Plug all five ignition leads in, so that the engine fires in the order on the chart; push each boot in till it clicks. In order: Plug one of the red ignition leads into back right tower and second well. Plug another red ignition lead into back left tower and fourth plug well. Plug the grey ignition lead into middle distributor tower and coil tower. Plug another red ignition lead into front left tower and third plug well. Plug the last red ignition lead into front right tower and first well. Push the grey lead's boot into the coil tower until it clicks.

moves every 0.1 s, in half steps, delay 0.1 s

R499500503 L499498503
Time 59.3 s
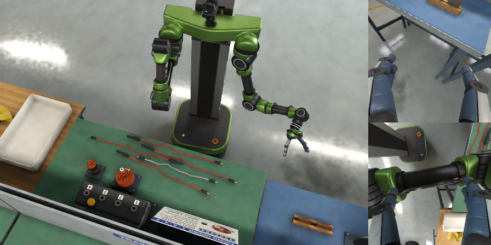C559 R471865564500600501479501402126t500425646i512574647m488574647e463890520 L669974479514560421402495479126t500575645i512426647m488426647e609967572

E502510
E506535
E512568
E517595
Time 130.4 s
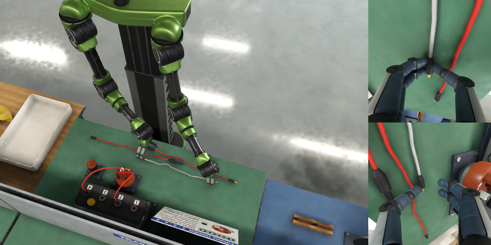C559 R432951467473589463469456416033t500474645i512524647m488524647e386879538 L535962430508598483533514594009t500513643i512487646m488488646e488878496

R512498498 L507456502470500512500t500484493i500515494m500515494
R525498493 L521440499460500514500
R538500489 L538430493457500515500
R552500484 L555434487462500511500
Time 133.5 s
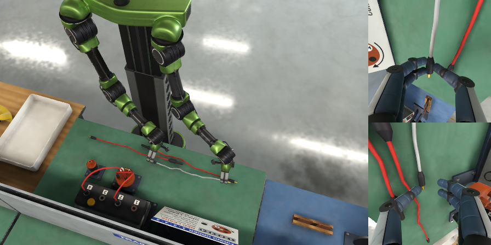C559 R448954462474592469469462413028t500477645i512522646m488522646e401871523 L551947424498589455529544585009t500514644i512487646m488488646e492878500

R502536495535504486500t500499500i500501500m500501500
R501532497533504486500
R500526500524502490500t500497501
R499518503514502493500
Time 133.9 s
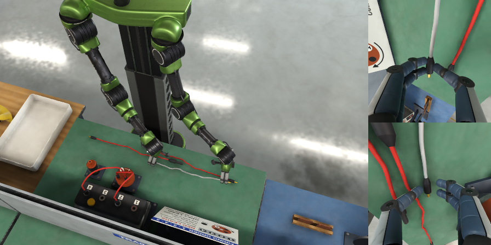C559 R449960461480597486465479409027t500478645i512521646m488522646e404866514 L552947424498589455529544585009t500514644i512487646m488488646e492878500

hold
hold
hold
R497502503
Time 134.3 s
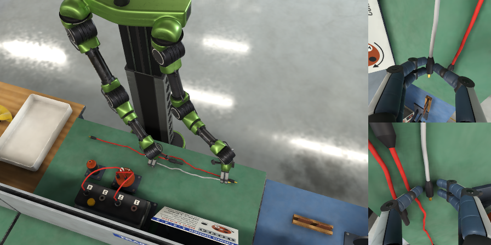C559 R449962461483598493464487408028t500477645i512522646m488523646e406862509 L551947424498589455529544585009t500514644i512487646m488488646e492878500

hold
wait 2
Rt500504500i500496500m500496500
hold
Ri500496500m500496500
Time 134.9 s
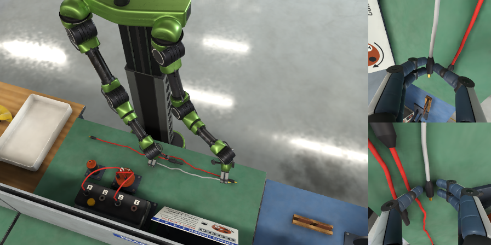C559 R449962461483598493464487408025t500479645i512521646m488521646e406862509 L551947424498589455529544585009t500514644i512487646m488488646e492878500

Rt500504500i500496500m500496500
Ri500496500m500496500
Rt500503500i500496500m500496500
Rt500503500i500496500m500496500
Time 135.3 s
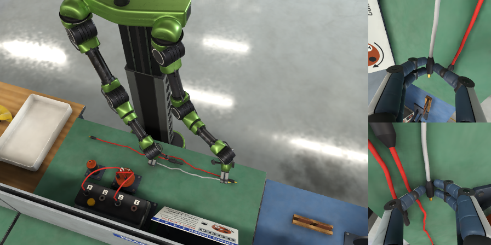C559 R449962461483598493464487408016t500484645i512516646m488516646e406862509 L551947424498589455529544585009t500514644i512487646m488488646e492878500

Rt500503500i500496500m500496500
Rt500498501i500495500m500501500
Rt500504498i500496498m500496498
Rt500515493i500489495m500488495
Rt500525487i500482491m500480492
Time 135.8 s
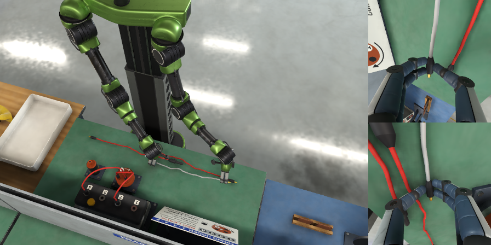C559 R449962461483598493464487408012t500484645i512513647m488515646e406862509 L551947424498589455529544585009t500514644i512487646m488488646e492878500

R499496503496500501500t500526486i500480490m500479491
R501490502491500503500i500479490
R503478503482500508500m500479490
R506462504472500512500t500523487
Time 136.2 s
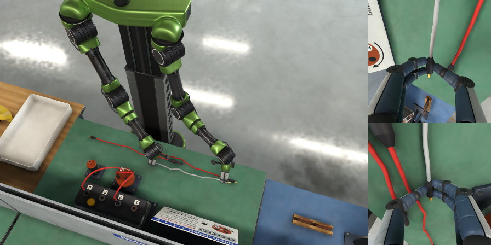C559 R449962461482598490464484408008t500488643i512513646m488513646e405864512 L552947424498589455529544585009t500514644i512487646m488488646e492878500

R508448504463502515500
R508442506457502517500
R508450504461502516500
R505466502
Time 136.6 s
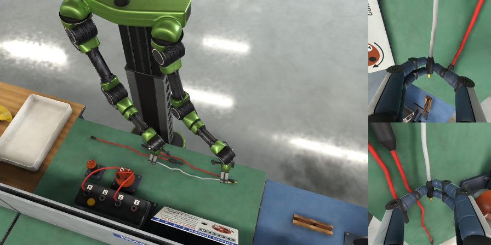C559 R450955461475593474465467412008t500488643i512513646m488513646e403870520 L551947424498589455529544585009t500514644i512487646m488488646e492878500

hold
hold
hold
hold
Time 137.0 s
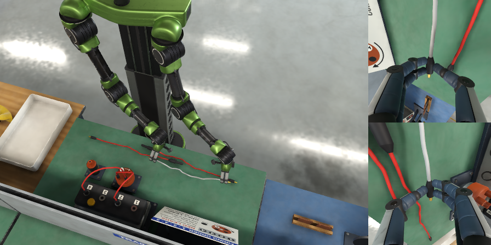C559 R451951461471589465466456417008t500488643i512513646m488513646e402871525 L552947424498589455529544585009t500514644i512487646m488488646e492878500

hold
hold
R498498505
hold
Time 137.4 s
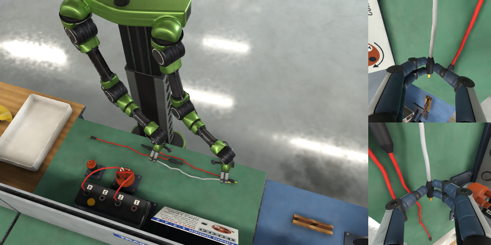C559 R451951460471589465466456417008t500488643i512513646m488513646e402872525 L551947424498589455529544585009t500514644i512487646m488488646e492878500

hold
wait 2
Rt500522489i500478489
hold
hold
